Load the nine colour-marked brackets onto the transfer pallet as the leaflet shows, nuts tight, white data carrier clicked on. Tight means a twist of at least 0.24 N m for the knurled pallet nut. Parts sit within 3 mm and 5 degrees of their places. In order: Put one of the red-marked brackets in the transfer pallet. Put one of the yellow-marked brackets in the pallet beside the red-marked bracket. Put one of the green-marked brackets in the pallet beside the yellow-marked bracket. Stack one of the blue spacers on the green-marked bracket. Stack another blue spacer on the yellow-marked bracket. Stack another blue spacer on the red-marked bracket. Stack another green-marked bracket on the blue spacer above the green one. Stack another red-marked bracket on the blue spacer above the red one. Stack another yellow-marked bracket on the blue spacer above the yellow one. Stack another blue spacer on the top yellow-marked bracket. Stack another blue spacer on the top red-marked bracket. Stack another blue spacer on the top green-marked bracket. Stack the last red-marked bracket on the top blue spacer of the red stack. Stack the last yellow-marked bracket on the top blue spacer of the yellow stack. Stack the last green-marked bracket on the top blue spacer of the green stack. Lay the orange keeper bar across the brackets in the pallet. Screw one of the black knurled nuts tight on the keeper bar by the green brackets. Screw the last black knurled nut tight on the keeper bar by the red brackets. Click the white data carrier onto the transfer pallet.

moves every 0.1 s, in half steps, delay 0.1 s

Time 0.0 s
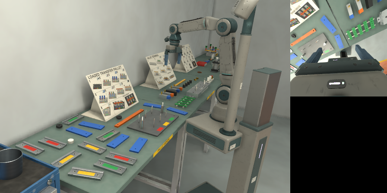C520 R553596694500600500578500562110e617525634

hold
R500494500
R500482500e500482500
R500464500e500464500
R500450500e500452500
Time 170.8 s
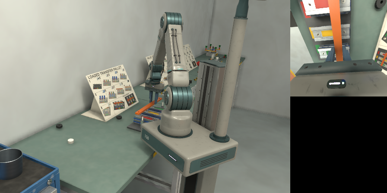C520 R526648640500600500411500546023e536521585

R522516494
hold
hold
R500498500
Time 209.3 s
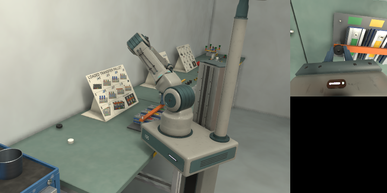C520 R540654659501600500461500408031e495552597

R495496502503618499500e467536497
R495496502503620499500
R495496502503620499500
R497496503503620499500
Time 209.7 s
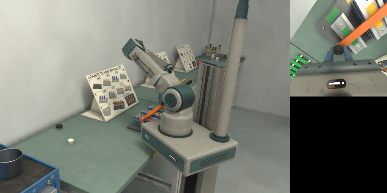C520 R539655659500600499406500467031e489559597

R497496503503618499500e476534496
R497496503502610496500
R497496503502572496500
R498496504501530498500
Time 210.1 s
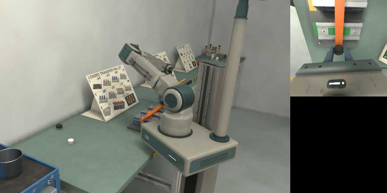C520 R539655659500600499410500543031e485565597

hold
hold
R499498502501500498511
R499498502500492500500
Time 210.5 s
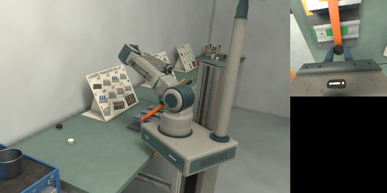C520 R539655659500600500413500549036e484566597

R500498500500452500500
R501500498498410499500
R501500498498386499500e515474500
R500500500500380500500
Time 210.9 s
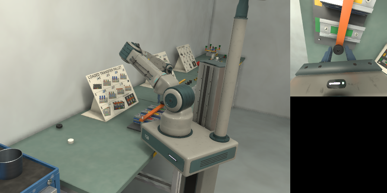C520 R539654659501600500401501510042e485563597

R500500500500380500500
R501500498499382502500e523468501
R500500500497382501500
R500500500498380499500
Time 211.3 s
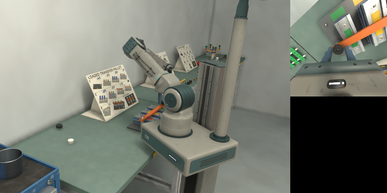C520 R539655659500600500433500426042e491556597

R500498500500380500500
R501498498499382502500
R500500500499382502500e532470502
R500500500500380500500
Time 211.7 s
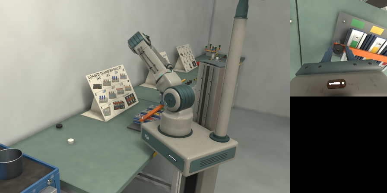C520 R539654659500600500509500400042e497549597

R500500500500380500500
R500500500498382499500
R502500501498382499500
R498500499497380501500
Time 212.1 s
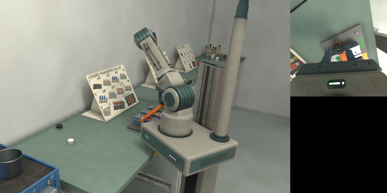C520 R539655659501600500573499432042e503544597

R499498497499380502500
R501498498499382502500
R500498500500382500500
R500500500500382500500e536484502
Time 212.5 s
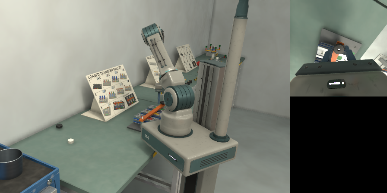C520 R539654659500600500598500519042e514537598

R500500500500380500500
R500500500498380499500
R500500500498382499500
R500500500497382501500
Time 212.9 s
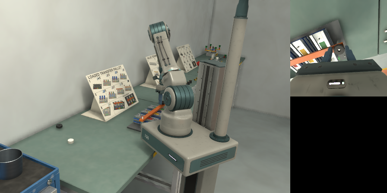C520 R539654659501600500560500580042e520535598

R500500500499382502500
R500500500499388502500
R500498500500428500500
R500498500500470500500
